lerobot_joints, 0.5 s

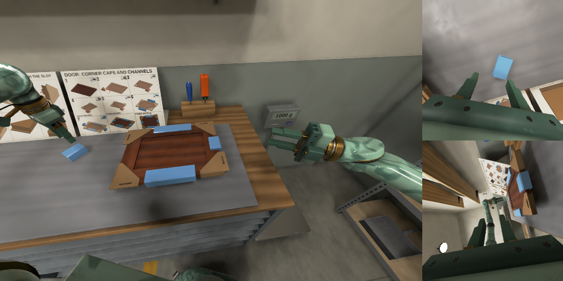R joints 63 57 -66 106 -30 46 -13, 479 -97 217, 9 100 0, -1 0 -100, 30. L joints 96 82 -86 69 126 -111 10, 421 636 127, 0 -1 -100, 23 97 -1, 61. Torso joints 305. Base. Head 12 45. Camera 158 17 493, 69 15 -71, 21 -98 0
{"right_j1.pos": 63.4, "right_j2.pos": 57.1, "right_j3.pos": -66.3, "right_j4.pos": 106.1, "right_j5.pos": -29.9, "right_j6.pos": 45.7, "right_j7.pos": -13.4, "right_grip.pos": 27, "left_j1.pos": 95.7, "left_j2.pos": 81.7, "left_j3.pos": -86.5, "left_j4.pos": 69.3, "left_j5.pos": 125.5, "left_j6.pos": -110.7, "left_j7.pos": 10.1, "left_grip.pos": 56, "t1.pos": 305.4, "forward.pos": 0.0, "left.pos": 0.0, "turn_left.pos": 0.0, "pan.pos": 12.0, "tilt.pos": 45.1}

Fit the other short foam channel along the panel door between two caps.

{"right_j1.pos": 63.4, "right_j2.pos": 57.1, "right_j3.pos": -66.3, "right_j4.pos": 106.1, "right_j5.pos": -29.9, "right_j6.pos": 45.7, "right_j7.pos": -13.4, "right_grip.pos": 27, "left_j1.pos": 95.0, "left_j2.pos": 80.3, "left_j3.pos": -85.3, "left_j4.pos": 61.1, "left_j5.pos": 125.1, "left_j6.pos": -111.2, "left_j7.pos": 1.8, "left_grip.pos": 56, "t1.pos": 305.4, "forward.pos": 0.0, "left.pos": 0.0, "turn_left.pos": 0.0, "pan.pos": 11.9, "tilt.pos": 45.1}
